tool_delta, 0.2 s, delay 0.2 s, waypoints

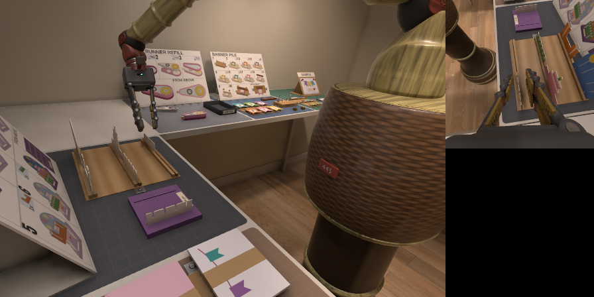R -213 265 727, 29 79 -54, -88 0 -48, 30. Camera 356, 3 42 91, 100 -8 0

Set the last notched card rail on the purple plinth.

R468499500507500491500
